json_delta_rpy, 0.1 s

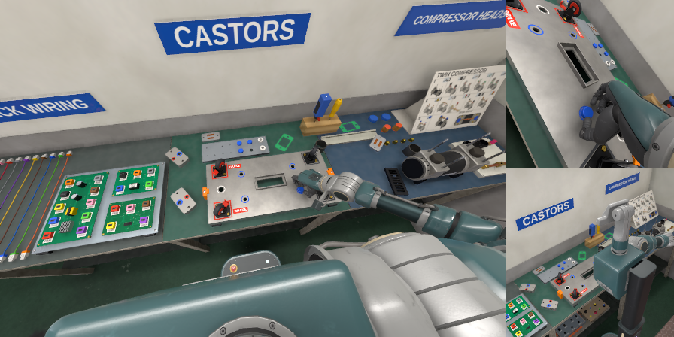R 366 -261 51, 2 1 -100, 87 49 2, 16, tips 17 25 106, 17 69 108, 6 43 74, -10 40 65, -22 40 58. Base. Head -10 60. Camera 127 -7 717, 49 -9 -87, -17 -98 0

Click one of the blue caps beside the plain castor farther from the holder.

{"arm": {"position": {"x": 0.5, "y": 0.5, "z": 2.3}, "little": {"little_x": -0.1, "little_y": -1.0, "little_z": 0.9}}}
